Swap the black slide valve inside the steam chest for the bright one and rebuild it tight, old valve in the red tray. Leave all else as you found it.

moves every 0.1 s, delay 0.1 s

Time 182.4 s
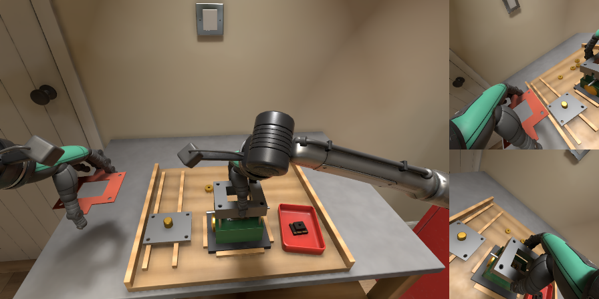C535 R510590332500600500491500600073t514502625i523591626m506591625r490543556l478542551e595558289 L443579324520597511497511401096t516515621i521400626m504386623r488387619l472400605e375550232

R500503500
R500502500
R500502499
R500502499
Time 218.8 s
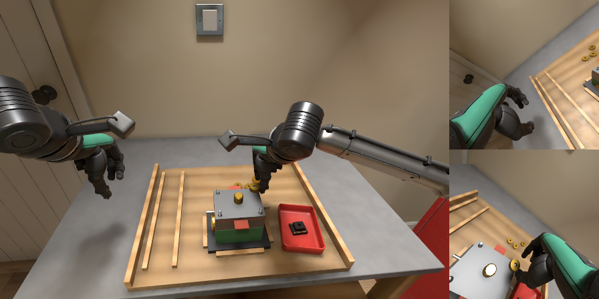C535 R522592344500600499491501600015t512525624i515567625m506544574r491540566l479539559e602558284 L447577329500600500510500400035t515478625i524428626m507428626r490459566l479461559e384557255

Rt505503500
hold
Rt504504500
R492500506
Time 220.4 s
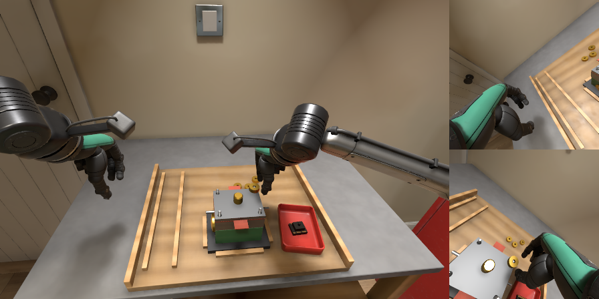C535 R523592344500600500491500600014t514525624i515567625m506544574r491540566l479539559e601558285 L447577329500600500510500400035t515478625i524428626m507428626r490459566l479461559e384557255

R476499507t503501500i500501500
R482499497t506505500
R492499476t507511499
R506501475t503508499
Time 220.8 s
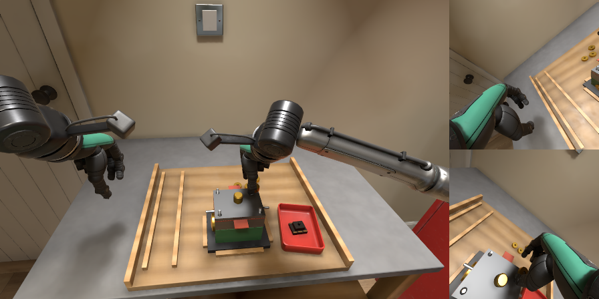C535 R516591344500600500491500600020t514521625i515568625m506544574r491540566l479539559e597558289 L447577329500600500510500400035t515478625i524428626m507428626r490459566l479461559e384557255

R517500493t500502500
R522499500t499499500
R525500493t498498500
R518501502t499499500i500495499
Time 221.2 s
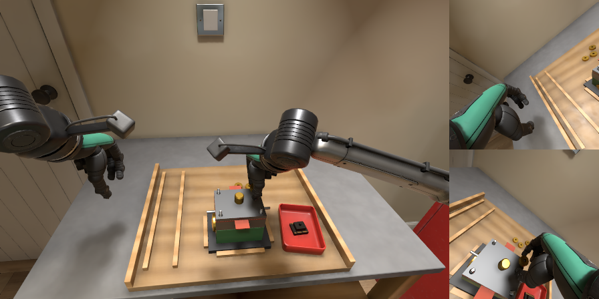C535 R522591338500600500491500600017t516527624i515573626m506544574r491540566l479539559e605557282 L447577329500600500510500400035t515478625i524428626m507428626r490459566l479461559e384557255

R508500524i500492499
R494499525i500496500
R483499507i500499500e486498512
R477500499i500501500
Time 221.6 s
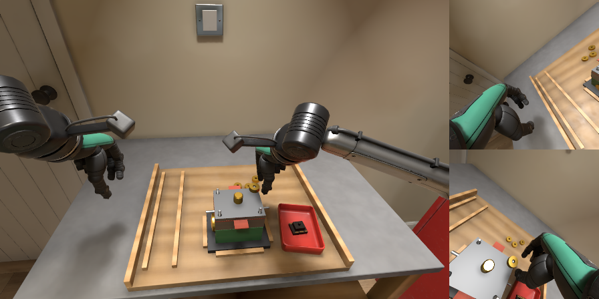C535 R523592344500600499491501600014t514526624i515567625m506544574r491540566l479539559e602557285 L447577329500600500510500400035t515478625i524428626m507428626r490459566l479461559e384557255

R476499506
R481499497t506505500
R492499476t506510499
R506501475t503507499
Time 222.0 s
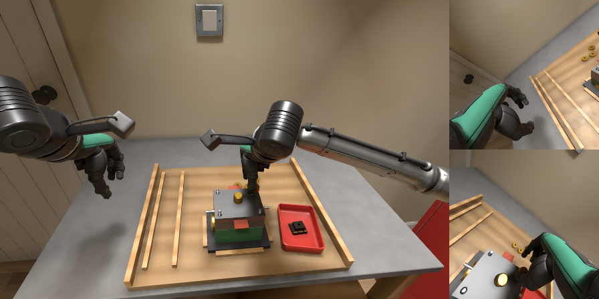C535 R516591343500600500491500600017t515523625i515568625m506544574r491540566l479539559e598558288 L447577329500600500510500400035t515478625i524428626m507428626r490459566l479461559e384557255

R517500493t500501500
R523499500
R525500493
R518500502i499495499
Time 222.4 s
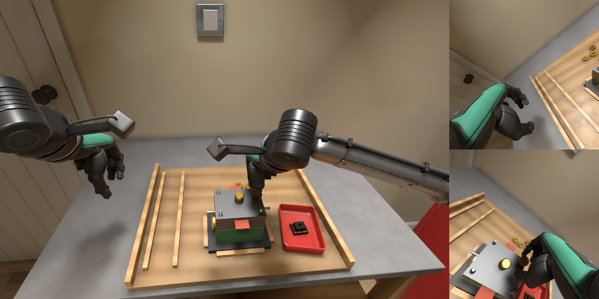C535 R522591338500600500491500600017t516526624i515573626m506544574r491540566l479539559e605558282 L447577329500600500510500400035t515478625i524428626m507428626r490459566l479461559e384557255

R507500524t499500500i500492499
R494499525e488498511
R483500507i500499500
R478500500
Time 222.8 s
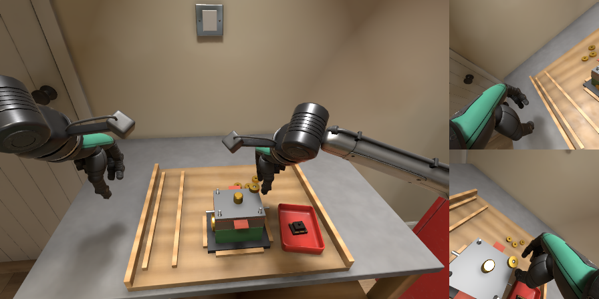C535 R523591344500600500491500600014t514526624i515567625m506544574r491540566l479539559e602557285 L447577329500600500510500400035t515478625i524428626m507428626r490459566l479461559e384557255

R476499506t503501500
R482499497t507505500
R491499476t507511499
R505500475t503508499
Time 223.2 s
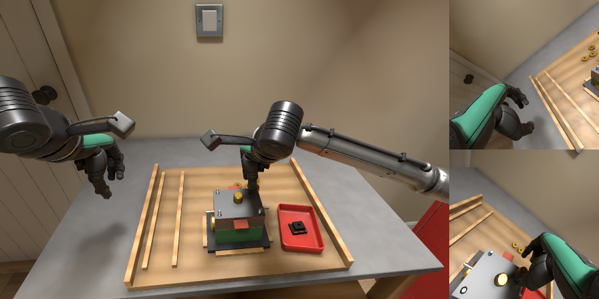C535 R516592343500600500491500600017t515523625i515567625m506544574r490540566l479539559e598558288 L447577329500600500510500400035t515478625i524428626m507428626r490459566l479461559e384557255

R517499493t500501499
R523500500t499499500
R526501493
R519501502e513494490
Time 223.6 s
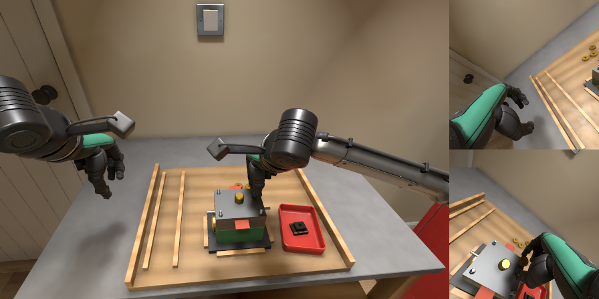C535 R522591338500600500491500600017t516526624i515573626m506544574r491540566l479539559e605558282 L447577329500600500510500400035t515478625i524428626m507428626r490459566l479461559e384557255

R507500524i500493499
R494499525t499500500
R483500506i500499500
R484500494
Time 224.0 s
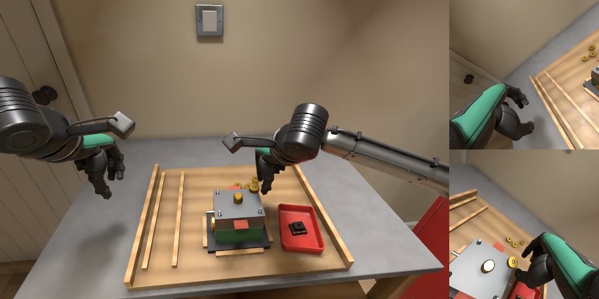C535 R524592344500600500491500600014t515526624i515567625m506544574r490540566l479539559e603557284 L447577329500600500510500400035t515478625i524428626m507428626r490459566l479461559e384557255

Rt503501500
Rt505503500
Rt505503500
Rt505504500
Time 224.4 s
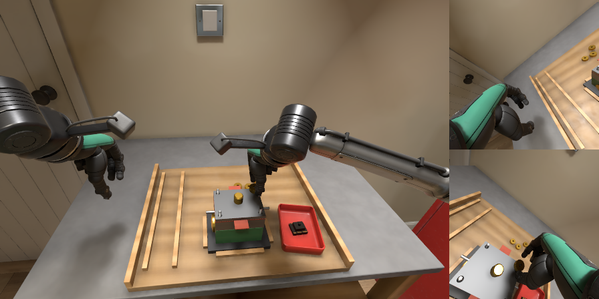C535 R520592343500600500491500600017t513523625i515568625m506544574r491540566l479539559e600558286 L447577329500600500510500400035t515478625i524428626m507428626r490459566l479461559e384557255

R492500505
R483500512t503505499
R485499500t502507499
R494499478t500509499
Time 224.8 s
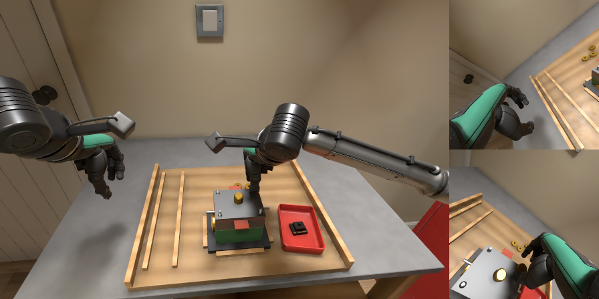C535 R516592345500600500491500600017t518523625i515568625m506544574r490540566l479539559e596559289 L447577329500600500510500400035t515478625i524428626m507428626r490459566l479461559e384557255

R507500476t498503500
R517500493t497498500
R522499500e518494488
R524500494i500499500
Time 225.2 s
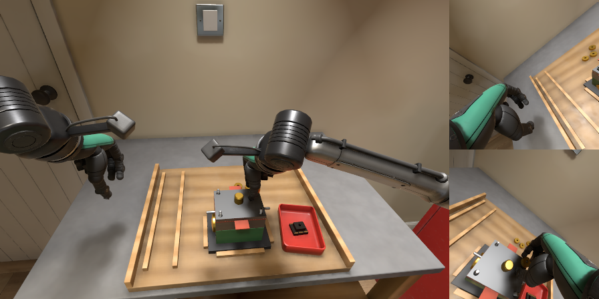C535 R519592339499600500491500600014t516528624i515570626m506544574r491540566l479539559e602558284 L447577329500600500510500400035t515478625i524428626m507428626r490459566l479461559e384557255

R518501502
R508500521i500494499
R495499522
R483500505i500499500
